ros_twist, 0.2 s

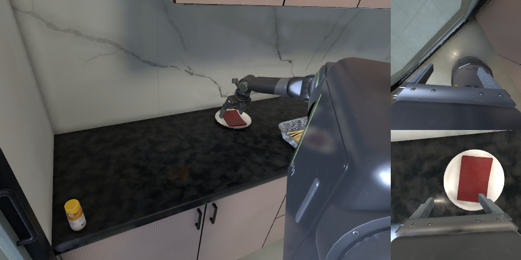R 363 -746 909, 26 -24 -94, -69 -72 0, 110. L 424 234 754, 0 0 -100, 0 -100 0, 110. Camera 227 294 1512, 24 -78 -57, -94 -34 8

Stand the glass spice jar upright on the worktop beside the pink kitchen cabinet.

right_twist: {linear: {x: 0.088, y: 0.224, z: 0.013}, angular: {x: 0.02, y: 0.00, z: 0.46}}
right_gripper: {position: 0.077}
left_twist: {linear: {x: 0.000, y: 0.000, z: 0.000}, angular: {x: 0.00, y: 0.00, z: 0.00}}
left_gripper: {position: 0.110}
